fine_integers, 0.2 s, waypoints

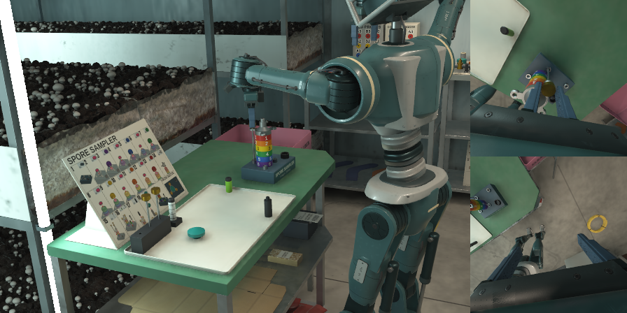R 354 -325 1316, 0 0 -100, 0 -100 0, 110. L 553 73 1063, 0 0 -100, 69 -72 0, 28. Base. Camera -866 1485 1653, 69 -64 -34, -69 -72 -6
35366,-32525,131552,-31408,-22,19,11000,55326,7288,106329,29151,11680,75,2810,0,0,0

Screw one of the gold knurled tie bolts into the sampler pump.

35365,-32526,131547,-31407,-17,20,11000,55338,7297,106334,29159,11665,82,2660,-12,15,0
